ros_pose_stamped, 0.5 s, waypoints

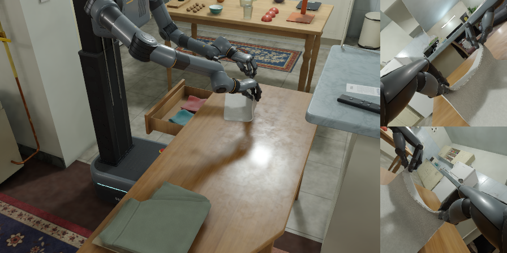R 710 -34 840, 37 32 -87, 56 67 48, 0, tips 16 41 124, 24 53 126, 6 53 126, -13 47 121. L 648 161 846, 50 -7 -87, -83 24 -50, 0, tips 13 -40 124, 24 -52 125, 6 -53 126, -13 -47 121. Base. Camera 982 -1447 1657, -31 76 -57, 93 37 -1
right_pose: {position: {x: 0.7100, y: -0.0335, z: 0.8405}, orientation: {x: 0.341, y: 0.906, z: 0.223, w: 0.119}}
right_gripper: {position: 0.0000}
right_thumb: {thumb_x: 0.0164, thumb_y: 0.0411, thumb_z: 0.1238}
right_index: {index_x: 0.0240, index_y: 0.0531, index_z: 0.1257}
right_middle: {middle_x: 0.0056, middle_y: 0.0527, middle_z: 0.1257}
right_ring: {ring_x: -0.0126, ring_y: 0.0475, ring_z: 0.1212}
left_pose: {position: {x: 0.6481, y: 0.1606, z: 0.8463}, orientation: {x: -0.588, y: 0.766, z: -0.184, w: 0.183}}
left_gripper: {position: 0.0000}
left_thumb: {thumb_x: 0.0133, thumb_y: -0.0397, thumb_z: 0.1243}
left_index: {index_x: 0.0239, index_y: -0.0515, index_z: 0.1253}
left_middle: {middle_x: 0.0056, middle_y: -0.0530, middle_z: 0.1260}
left_ring: {ring_x: -0.0126, ring_y: -0.0474, ring_z: 0.1212}
base: {forward: 0.0000, left: 0.0000, turn_left: 0.000}

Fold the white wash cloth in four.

right_pose: {position: {x: 0.6772, y: -0.0463, z: 0.8329}, orientation: {x: 0.355, y: 0.898, z: 0.223, w: 0.134}}
right_gripper: {position: 0.0003}
right_thumb: {thumb_x: 0.0218, thumb_y: 0.0747, thumb_z: 0.1063}
right_index: {index_x: 0.0220, index_y: 0.0312, index_z: 0.1154}
right_middle: {middle_x: 0.0056, middle_y: 0.0402, middle_z: 0.1187}
right_ring: {ring_x: -0.0131, ring_y: 0.0474, ring_z: 0.1212}
left_pose: {position: {x: 0.6199, y: 0.1542, z: 0.8396}, orientation: {x: -0.575, y: 0.773, z: -0.184, w: 0.193}}
left_thumb: {thumb_x: 0.0218, thumb_y: -0.0767, thumb_z: 0.1054}
left_index: {index_x: 0.0222, index_y: -0.0292, index_z: 0.1151}
left_middle: {middle_x: 0.0056, middle_y: -0.0401, middle_z: 0.1193}
left_ring: {ring_x: -0.0131, ring_y: -0.0480, ring_z: 0.1211}
base: {forward: -0.0002, left: 0.0000, turn_left: 0.000}
